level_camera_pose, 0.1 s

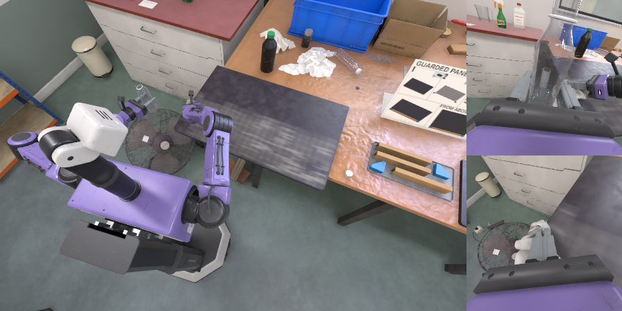R -272 967 812, -20 57 80, 97 0 24, 3. L -468 859 768, 55 14 83, 83 0 -55, 50. Base. Camera 1823, -3 90 44, 100 4 0
R432742453480557580597500524003 L383715442555514583583500445050 B500500500

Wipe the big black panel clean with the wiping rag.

R433744455480557580597500524000 L383715442555514583583500445044
